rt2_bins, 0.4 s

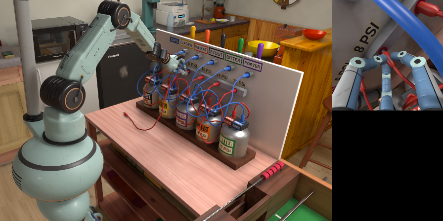R 729 139 284, 80 -10 -59, -59 -16 -79, 9, tips 0 -9 144, 14 7 146, -12 3 145. Base. Camera -334 -948 844, 58 67 -47, 77 -64 3

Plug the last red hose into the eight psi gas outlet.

0 131 128 128 128 128 128 243 128 135 124 120 123 119 137 124 119 128 128 128
